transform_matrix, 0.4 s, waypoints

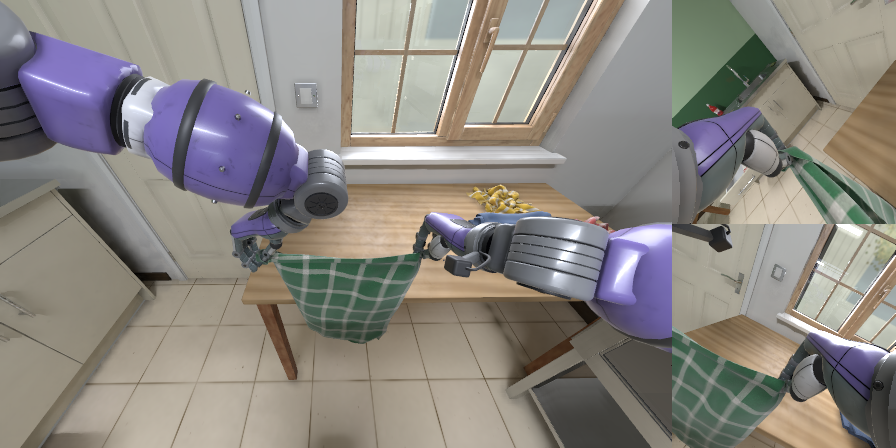R 448 -161 1047, 24 19 -95, 97 4 25, 0, tips 6 50 119, 18 46 123, 4 58 127, -13 48 122. L 440 143 1044, -6 14 -99, -29 -95 -12, 0, tips 19 -47 121, 16 -56 125, 4 -49 123, -12 -49 122. Base. Head 0 40. Camera 149 0 1375, 77 0 -64, 0 -100 0
right matrix: -0.086 0.967 0.240 0.448 0.980 0.040 0.193 -0.161 0.177 0.252 -0.952 1.047; gripper: 0.000; thumb: 0.006 0.050 0.119; index: 0.018 0.046 0.123; middle: 0.004 0.058 0.127; ring: -0.013 0.048 0.122
left matrix: 0.954 -0.294 -0.061 0.440 -0.283 -0.948 0.145 0.143 -0.100 -0.121 -0.988 1.044; gripper: 0.000; thumb: 0.019 -0.047 0.121; index: 0.016 -0.056 0.125; middle: 0.004 -0.049 0.123; ring: -0.012 -0.049 0.122
base: 0.000 0.000 0.000
head: 0.002 0.698

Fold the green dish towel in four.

right matrix: -0.076 0.970 0.232 0.447 0.983 0.033 0.182 -0.160 0.169 0.242 -0.955 1.027; thumb: 0.018 0.066 0.112; index: 0.019 0.036 0.118; middle: 0.005 0.047 0.121
left matrix: 0.977 -0.139 -0.163 0.440 -0.118 -0.984 0.132 0.144 -0.179 -0.110 -0.978 1.024; thumb: 0.018 -0.066 0.111; index: 0.020 -0.038 0.117; middle: 0.004 -0.047 0.121
head: 0.002 0.697
